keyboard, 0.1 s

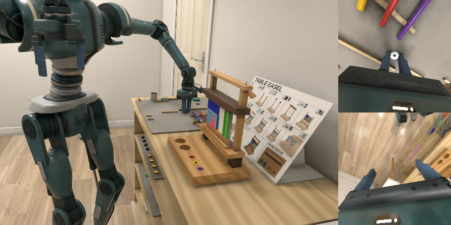R -276 130 701, 0 100 0, 50 0 86, 110. L 109 463 1368, -1 100 0, -79 -1 -62, 21. Base. Camera 483, 1 33 94, 100 -4 0

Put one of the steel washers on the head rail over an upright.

L> r7 x21
